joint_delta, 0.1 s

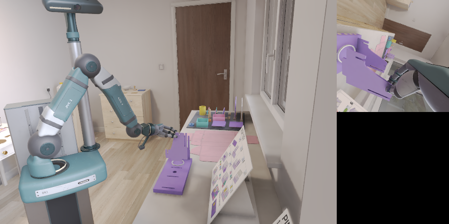R joints -98 30 127 -53 -71, 2 592 212, 46 80 -38, -84 53 11, 0, tips 16 39 124, 22 52 125, 5 53 125. Torso joints 649. Base. Camera 1007 53 669, -86 43 -28, 46 88 -5

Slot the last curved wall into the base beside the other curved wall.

R497551494450503500t503517494i499490496m500494497 B500500500
